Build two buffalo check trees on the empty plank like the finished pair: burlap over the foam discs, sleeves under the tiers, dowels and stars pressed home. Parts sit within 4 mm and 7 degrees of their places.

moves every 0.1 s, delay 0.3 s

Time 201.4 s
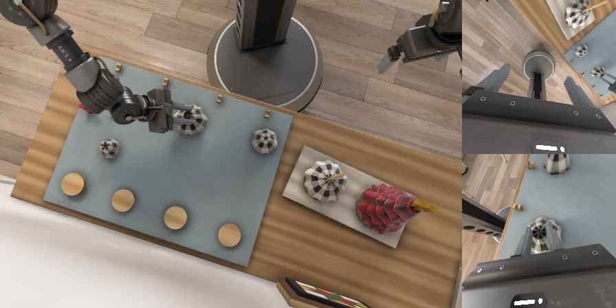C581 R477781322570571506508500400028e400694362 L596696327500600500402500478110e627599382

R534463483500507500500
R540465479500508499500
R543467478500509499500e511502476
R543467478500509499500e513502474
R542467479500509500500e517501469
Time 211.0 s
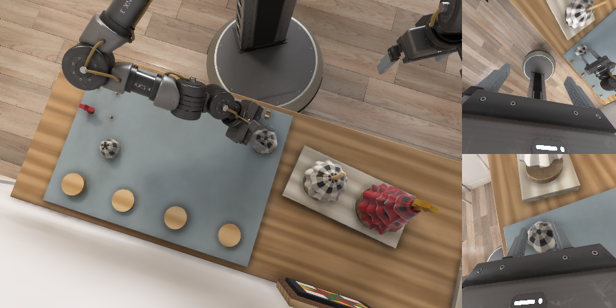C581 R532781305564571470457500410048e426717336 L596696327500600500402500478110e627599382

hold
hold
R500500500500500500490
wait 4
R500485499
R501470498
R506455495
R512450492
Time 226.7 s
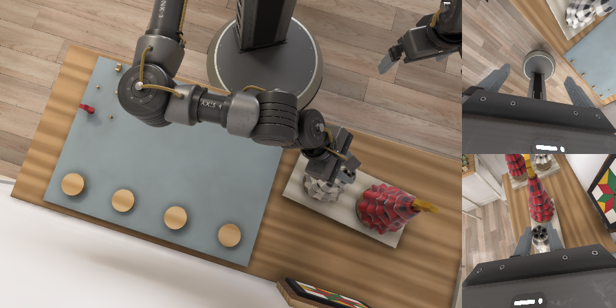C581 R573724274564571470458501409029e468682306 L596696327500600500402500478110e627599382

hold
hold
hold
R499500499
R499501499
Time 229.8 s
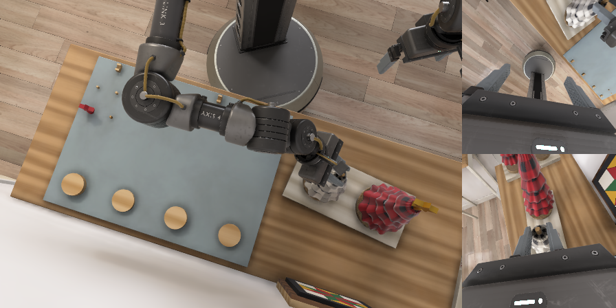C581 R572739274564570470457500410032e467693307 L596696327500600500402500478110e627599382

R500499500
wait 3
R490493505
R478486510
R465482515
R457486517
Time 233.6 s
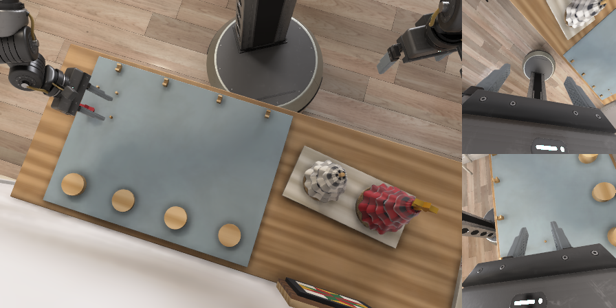C581 R420765323562575478468499405046e393673391 L596696327500600500402500478110e627599382

R474507509
hold
hold
hold
hold
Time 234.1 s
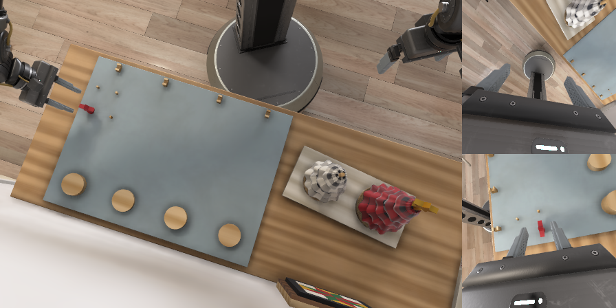C581 R398770330561577480469500405046e393675387 L596696327500600500402500478110e627599382

hold
hold
R508510498500499500486
R515520496
R516526495
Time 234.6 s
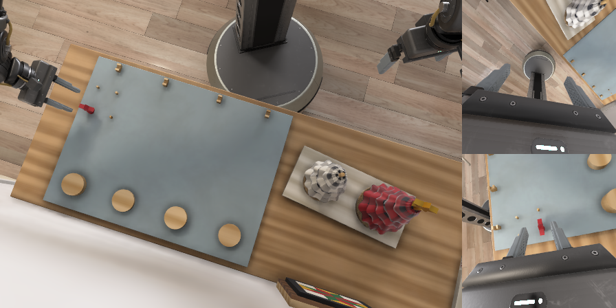C581 R398771330561577480469500405046e393675387 L596696327500600500402500478110e627599382

R510526496
R505525499
R501521500
R500512501
R500504501500500500500
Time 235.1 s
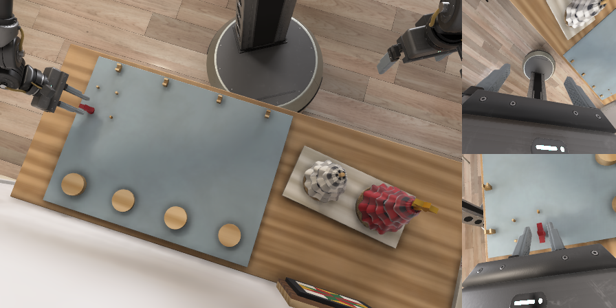C581 R403780328561577481470500405032e394680383 L596696327500600500402500478110e627599382

hold
hold
hold
R500500500500500500468
hold
hold
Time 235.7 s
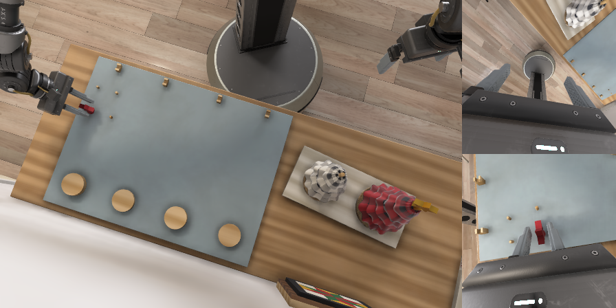C581 R403785328561577481470500405032e394682380 L596696327500600500402500478110e627599382

hold
hold
hold
hold
hold
R500486500
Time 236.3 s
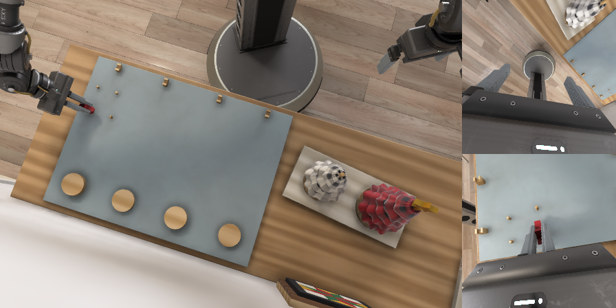C581 R403786328561577481470500405011e394682380 L596696327500600500402500478110e627599382

R501472499
R508462498
R518462495
R533468490500501499500
R545476486500502499500e499493514
R552481483e499499509
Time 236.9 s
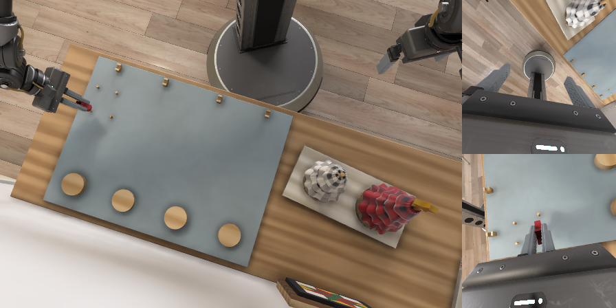C581 R405775328561577480470500405011e393678385 L596696327500600500402500478110e627599382

R554482482500501500500e499502504
R554482483500501500500
R554481483500502500500
R553481483
R554482483500501499500
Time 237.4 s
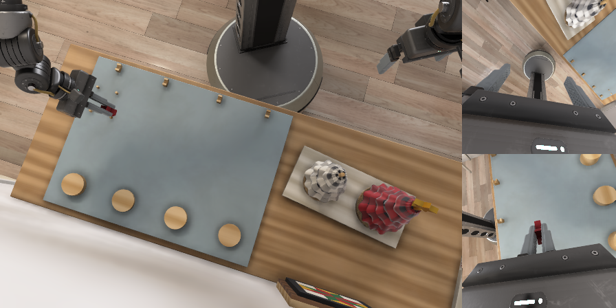C581 R429763320561577479468500405011e393674390 L596696327500600500402500478110e627599382

R554482483500501499500
R553482483
R553481483500502500500
R554481483
R553482484500502500500
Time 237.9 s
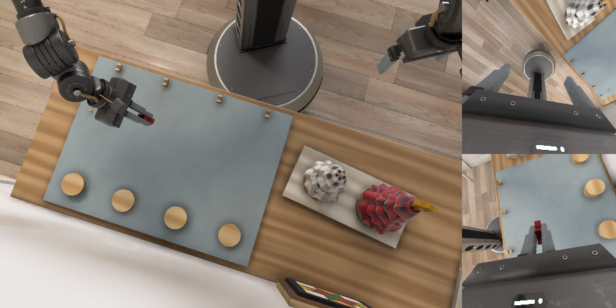C581 R455754311560577478465500406011e393677384 L596696327500600500402500478110e627599382

R553482484
R554482483500501499500
R553482483500501499500
R554482483500501500500e526506449
R554481483500502500500
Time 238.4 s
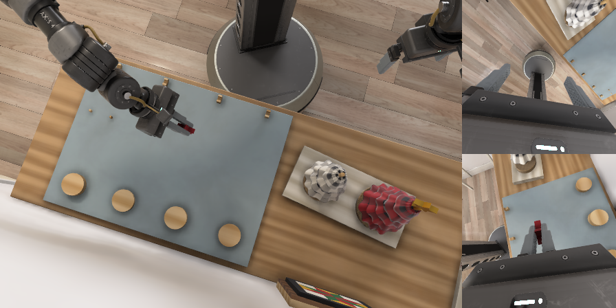C581 R482745303560577476463500407011e398683367 L596696327500600500402500478110e627599382

R554481483
R554482484500501500500
R553481483499501500500
R553481483500502500500
R553481483500502500500
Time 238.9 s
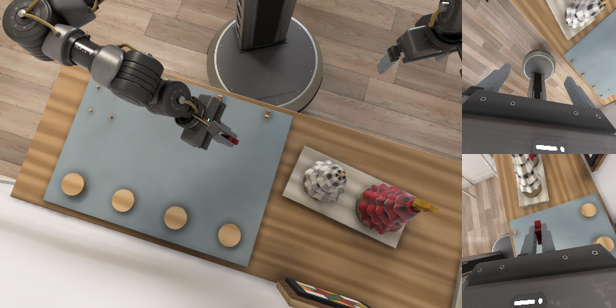C581 R509735294559576475461500408011e411687342 L596696327500600500402500478110e626599382

R554482483
R554482483499502500500
R554483484
R554486483
R554490483500501500500e554488479
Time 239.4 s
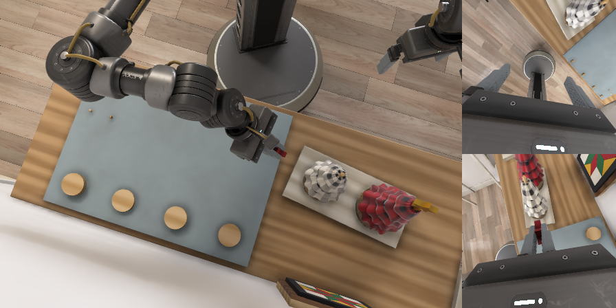C581 R536726285559577474459500409011e434684320 L596696327500600500402500478110e626599382

R554496483e552491483
R551501484
R539508488
R525511492
R510508496
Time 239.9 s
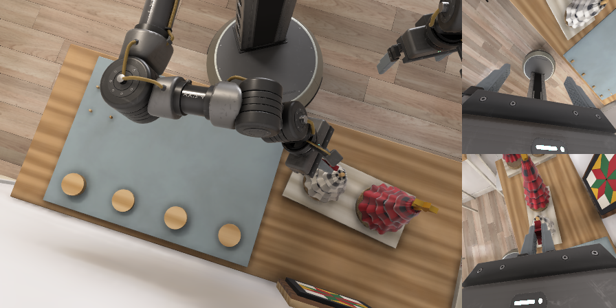C581 R563721277558577473457500410011e462679307 L596696327500600500402500478110e627599382

R502503499
R499500500
hold
hold
hold
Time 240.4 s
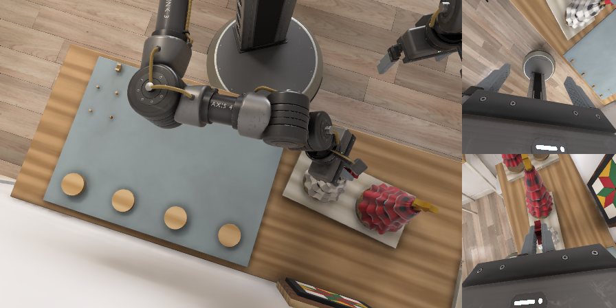C581 R573725274558577472457500410011e473680305 L596696327500600500402500478110e627599382

hold
R499502500
R499504500
R499506500
R500506500
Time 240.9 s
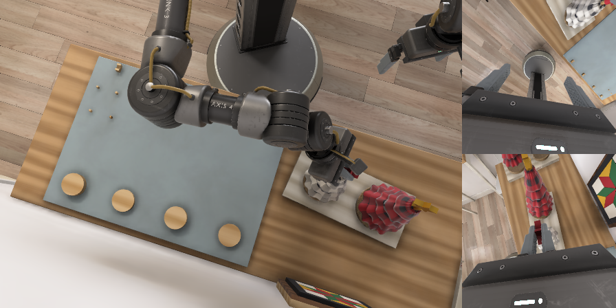C581 R573725274558577472457500410011e473680305 L596696327500600500402500478110e627599382

R500505500
hold
hold
hold
R500505500
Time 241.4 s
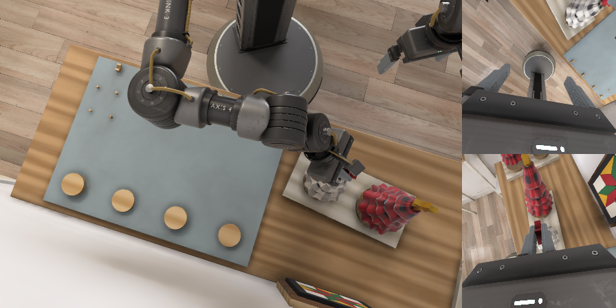C581 R573727274558576472457500410011e473682305 L596696327500600500402500478110e627599382

R500510500
R500512500
R500510500501500501500
R499513501501500502500
R499517500
R500517500
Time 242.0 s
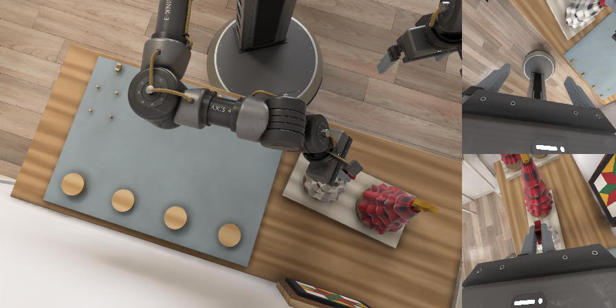C581 R573729274559576472457500410011e472684305 L596696327500600500402500478110e627599382

R500515499502500502500
R500509499
R500502499501500501500
R500500499501500500500
hold
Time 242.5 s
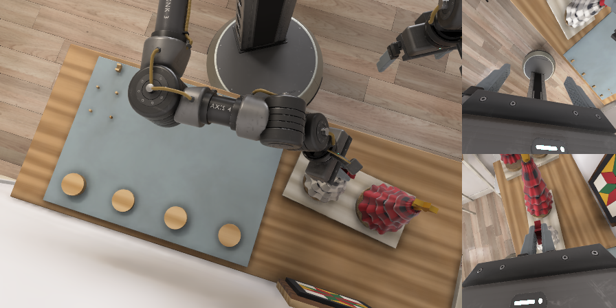C581 R572730274558576471457499410011e473684305 L596696328500600500402500478110e627599382

hold
hold
hold
R501500500500500500529
hold
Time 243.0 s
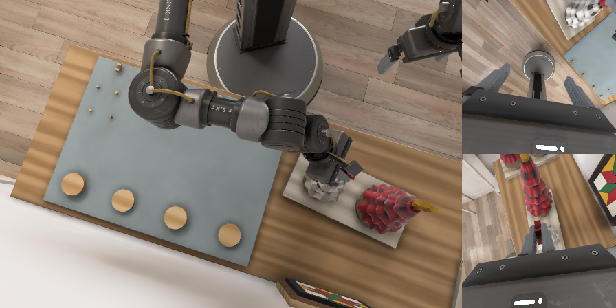C581 R572730274558577472457500410011e473684305 L596696327500600500402500478110e627599382

hold
hold
R500500501
hold
hold
hold
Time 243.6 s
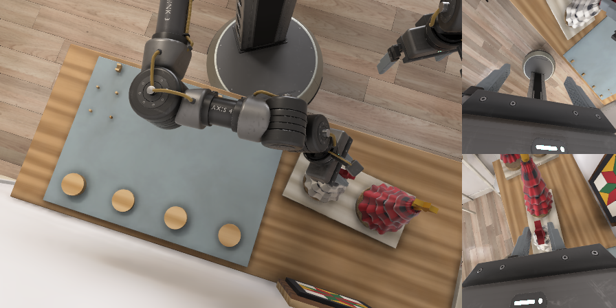C581 R573730274558577472457500410040e473684305 L596696327500600500402500478110e627599382

R491490504
R481479509
R472471513
R467471516
R463474518
R462478518
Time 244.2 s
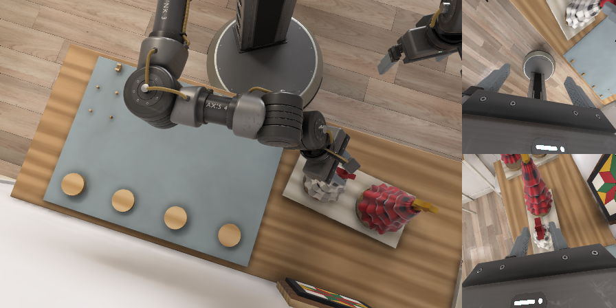C581 R569726275558577472457500410040e469682306 L596696327500600500402500478110e627599382

R466484516
R473488513
R485494508
R495498503
hold
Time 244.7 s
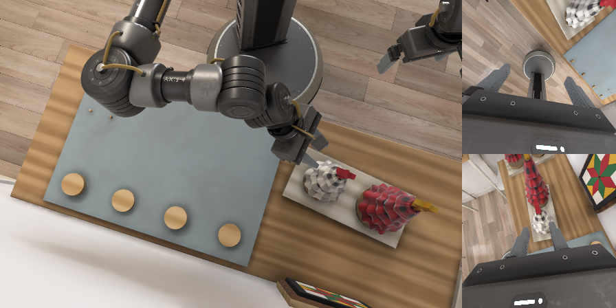C581 R552714284558576471456500410040e453675311 L596696327500600500402500478110e627599382

hold
hold
hold
hold
hold
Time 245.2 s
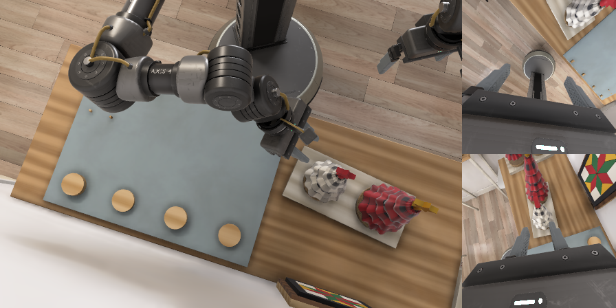C581 R548712286558577472457500410040e449674312 L596696327500600500402500478110e627599382

hold
hold
hold
hold
hold
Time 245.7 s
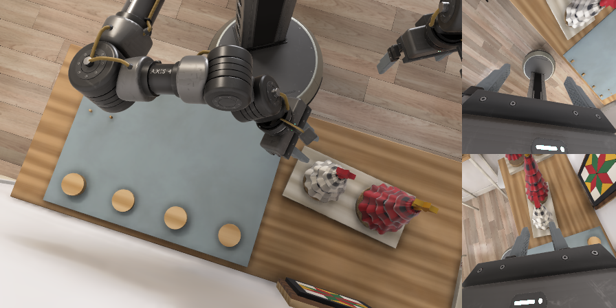C581 R548712286558577472457500410040e449674312 L596696327500600500402500478110e627599382

hold
hold
hold
hold
hold
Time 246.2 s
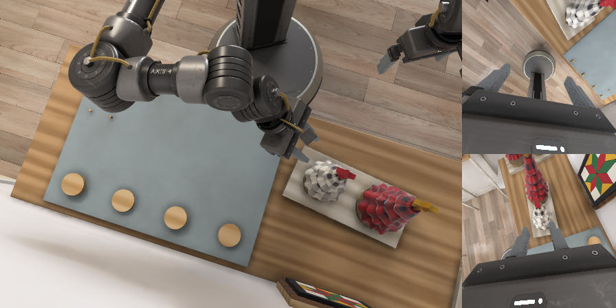C581 R548712286558577472457500410040e449674312 L596696327500600500402500478110e627599382

hold
hold
hold
hold
hold
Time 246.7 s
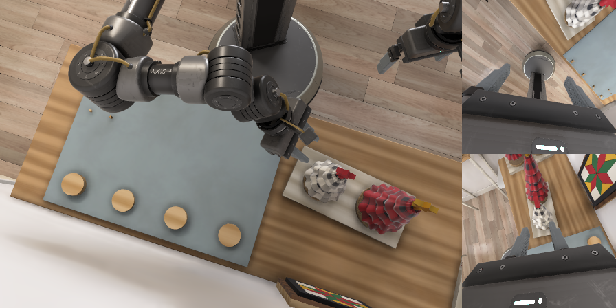C581 R548712286558577472457500410040e449674312 L596696327500600500402500478110e627599382

done
